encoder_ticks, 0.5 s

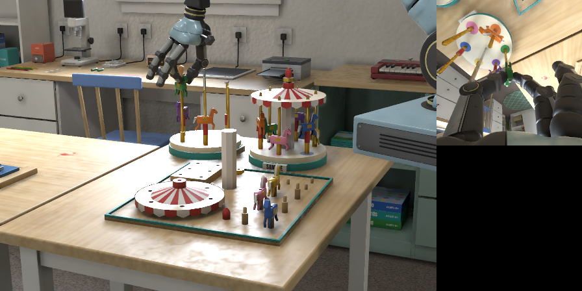R joints 12 41 26 84 -22 46 -59, 874 82 242, 22 5 -97, 17 98 9, 5, tips 0 -15 175, 30 95 176, 0 14 178, -30 95 176. Torso joints 481. Base. Camera -646 1410 575, 70 -67 -26, -70 -72 -1
2183,2516,2349,3005,1801,2576,1373,5,0,-15,175,30,95,176,0,14,178,-30,95,176,481,0,0,2048

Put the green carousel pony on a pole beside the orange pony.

2169,2556,2325,3030,1781,2510,1390,0,0,-5,171,30,95,176,0,-3,171,-30,96,176,481,0,0,2048
